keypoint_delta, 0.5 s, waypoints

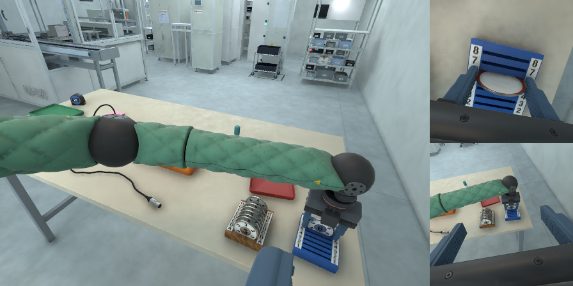R 71 65 1, 41 42 81, 91 -7 -42, 110. L 292 492 356, 5 99 9, 88 0 -47, 67. Camera 1333, 1 54 84, 100 -2 0

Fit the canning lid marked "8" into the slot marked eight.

R500500500500500500500500500 L500500499512499495491500507
